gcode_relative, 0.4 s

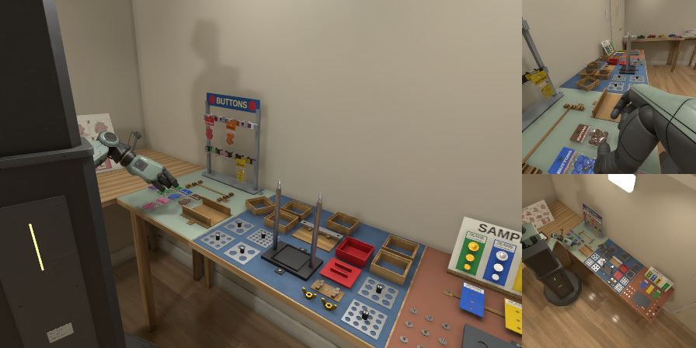R 191 -422 92, 13 -61 -78, -98 -22 1, 33, tips 21 20 133, 21 92 135, 8 53 90, -13 48 80. Base. Camera -827 -32 552, 72 -60 -36, -63 -78 4

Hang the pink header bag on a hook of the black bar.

G91 G1 X18.7 Y73.2 Z-32.9 A15.9 B3.3 C1.0 S32.8
